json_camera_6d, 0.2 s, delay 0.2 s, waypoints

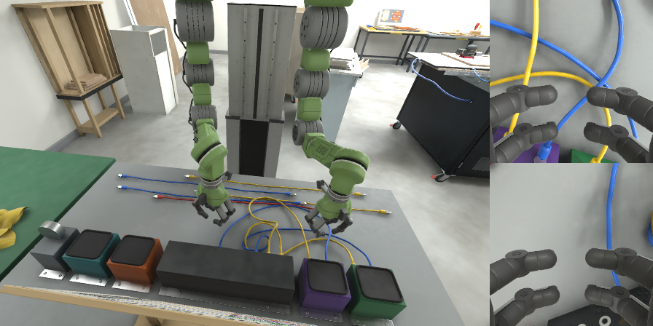R -99 176 737, -3 80 60, 85 34 -41, 23, tips 18 -19 130, 18 20 131, -18 19 131, -18 -19 130. L 250 209 710, -3 80 60, 97 -12 21, 23, tips 18 20 131, 18 -20 131, -18 -19 131, -18 19 131. Base. Camera 662, 3 -79 -61
{"right": {"position": [-0.099, 0.176, 0.737], "rotation": [0.529, -0.495, 0.690, 0.848, 0.337, -0.409], "gripper": 0.023, "thumb": [0.018, -0.019, 0.130], "index": [0.018, 0.020, 0.131], "middle": [-0.018, 0.019, 0.131], "ring": [-0.018, -0.019, 0.130]}, "left": {"position": [0.250, 0.209, 0.710], "rotation": [-0.242, -0.590, 0.770, 0.970, -0.124, 0.210], "gripper": 0.023, "thumb": [0.018, 0.020, 0.131], "index": [0.018, -0.020, 0.131], "middle": [-0.018, -0.019, 0.131], "ring": [-0.018, 0.019, 0.131]}, "base": [0.000, 0.000, 0.000]}

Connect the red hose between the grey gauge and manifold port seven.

{"right": {"position": [-0.156, 0.146, 0.780], "rotation": [0.884, -0.263, 0.387, 0.467, 0.550, -0.692], "gripper": 0.023, "thumb": [0.018, -0.020, 0.131], "index": [0.018, 0.020, 0.131], "middle": [-0.018, 0.019, 0.131], "ring": [-0.018, -0.019, 0.130]}, "left": {"position": [0.258, 0.174, 0.762], "rotation": [-0.642, -0.482, 0.596, 0.766, -0.376, 0.521], "gripper": 0.023, "thumb": [0.018, 0.020, 0.131], "index": [0.018, -0.020, 0.130], "middle": [-0.018, -0.019, 0.131], "ring": [-0.018, 0.020, 0.130]}, "base": [0.001, 0.000, 0.000]}
